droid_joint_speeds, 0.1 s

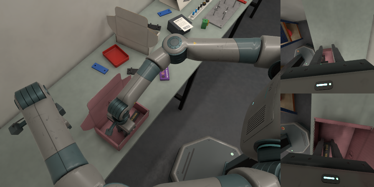R joints 82 -8 -105 67 -93 74 -1, 599 160 819, 0 0 -100, 97 -22 0, 30. L joints 109 38 -107 70 105 -90 -73, 726 340 1093, 0 0 -100, 97 -22 0, 40. Torso joints 726. Base. Camera 369 466 1825, 21 -47 -86, -91 -42 1

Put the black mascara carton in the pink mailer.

[0.00, 0.00, 0.00, 0.00, 0.00, 0.00, 0.00, 0.65, 0.00, 0.00, 0.00, 0.00, 0.00, 0.00, 0.00, 0.69, 0.000, 0.000, 0.000, 0.00]
